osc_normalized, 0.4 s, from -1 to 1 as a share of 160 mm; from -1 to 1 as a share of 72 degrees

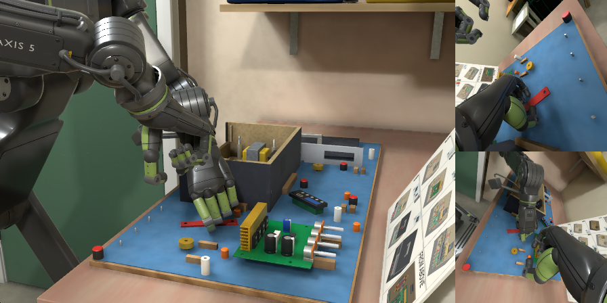R 423 -241 137, 0 0 -100, 26 97 0, 13, tips 17 27 106, 17 67 107, 7 43 74, -10 40 66, -21 39 60. L 431 -111 8, 20 12 -97, -43 90 2, 11, tips 17 -28 107, 18 -66 106, 6 -44 74, -10 -41 66, -21 -39 60. Base. Camera 736 -857 390, -33 90 -29, 94 35 -1

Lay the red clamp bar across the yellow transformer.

[0.000, 0.000, 0.000, 0.000, 0.000, 0.000, 0.72, 0.000, 0.000, 0.000, 0.000, 0.000, 0.000, 0.000, 0.000, 0.000, 0.000, 0.000, 0.000, 0.000, 0.000, 0.000, 0.002, -0.002, -0.001, 0.000, 0.000, 0.000, 0.77, 0.000, 0.024, 0.000, 0.001, 0.022, -0.002, 0.000, 0.000, 0.000, 0.000, 0.000, 0.000, 0.000, 0.000, 0.000, 0.000, 0.000, 0.000]
